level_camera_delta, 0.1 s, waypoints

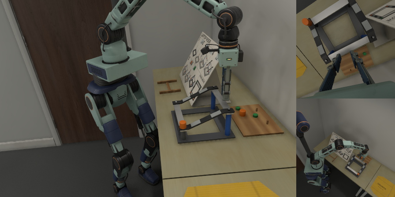R 258 418 794, 0 100 1, 20 -1 98, 37. Base. Camera 566, -5 46 89, 99 11 0

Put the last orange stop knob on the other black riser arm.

R526500514500440499500 B500500500
